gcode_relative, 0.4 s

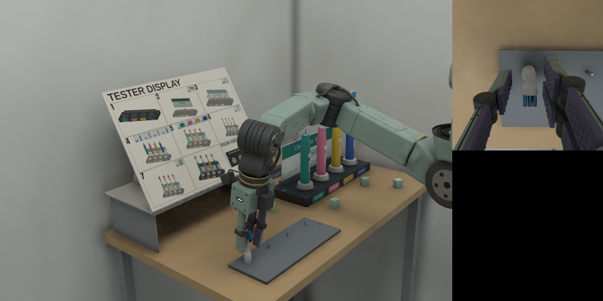R 553 332 914, 17 -1 -99, 1 -100 1, 32. Base. Camera -83 1053 1442, 66 -69 -31, -73 -68 -4

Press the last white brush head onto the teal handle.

G91 G1 X0.1 Y-0.3 Z-25.4
